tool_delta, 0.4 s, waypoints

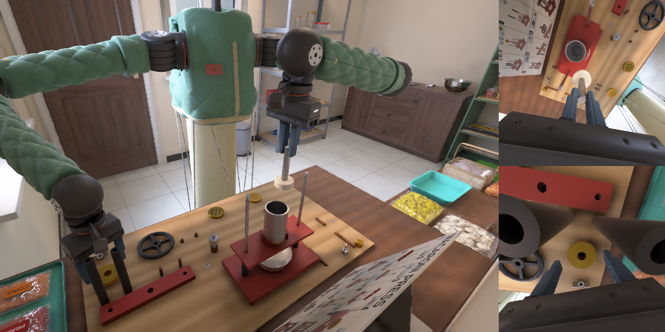R -337 518 414, 0 100 0, -56 0 -83, 75. L 97 249 533, 0 100 1, -70 -1 71, 15. Base. Camera 571, 1 49 87, 100 -3 0

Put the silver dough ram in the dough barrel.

R500500500 L563470498501500500485
